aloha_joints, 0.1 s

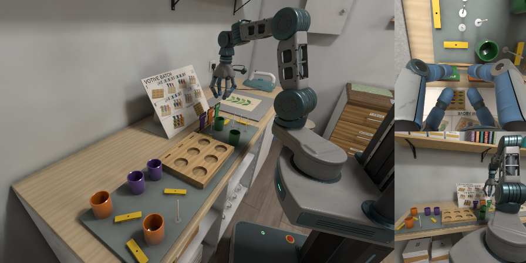R joints 60 -20 14 98 0 69 -67, 431 -381 175, -1 1 -100, 88 47 0, 40, tips 0 -29 157, 29 0 158, 0 29 158, -29 0 158. Torso joints 572. Camera 357 580 520, 17 -84 -52, -97 -23 5
[1.043, -0.350, 0.242, 1.711, -0.008, 1.205, -1.173, 0.25, 0.000, -0.029, 0.157, 0.029, 0.000, 0.158, 0.000, 0.029, 0.158, -0.029, 0.000, 0.158, 0.572]

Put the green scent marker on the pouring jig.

[1.043, -0.316, 0.354, 1.637, -0.002, 1.148, -1.178, 0.25, 0.000, -0.029, 0.158, 0.029, 0.000, 0.158, 0.000, 0.029, 0.158, -0.029, 0.000, 0.158, 0.572]
